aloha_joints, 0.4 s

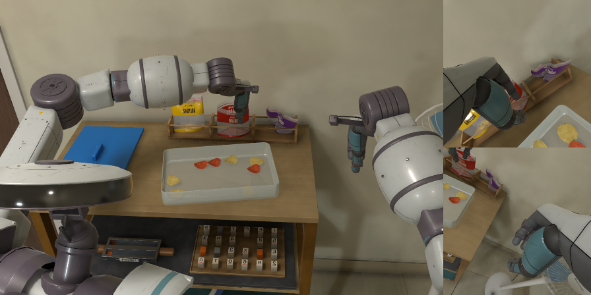R joints 143 73 -85 104 -92 74 -160, 740 -424 227, 0 0 -100, 98 20 0, 31, tips 22 32 153, 30 84 155, 6 83 154. L joints 142 19 -99 78 64 -71 72, 956 -31 166, 13 -1 -99, -99 -12 -12, 13, tips 22 -35 153, 23 -81 155, 9 -54 92. Torso joints 283. Camera -256 -485 947, 75 33 -58, 38 -93 -4
[2.472, 0.329, -1.734, 1.359, 1.121, -1.238, 1.265, 0.11, 0.022, -0.035, 0.153, 0.023, -0.081, 0.155, 0.009, -0.054, 0.092, 2.488, 1.283, -1.487, 1.812, -1.614, 1.293, -2.788, 0.26, 0.022, 0.032, 0.153, 0.030, 0.084, 0.155, 0.006, 0.083, 0.154, 0.283]

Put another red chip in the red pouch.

[2.406, 0.381, -1.649, 1.385, 1.269, -1.112, 0.981, 0.11, 0.022, -0.034, 0.154, 0.023, -0.082, 0.154, 0.009, -0.054, 0.092, 2.489, 1.283, -1.487, 1.812, -1.614, 1.293, -2.788, 0.26, 0.022, 0.033, 0.153, 0.030, 0.084, 0.155, 0.006, 0.083, 0.154, 0.283]
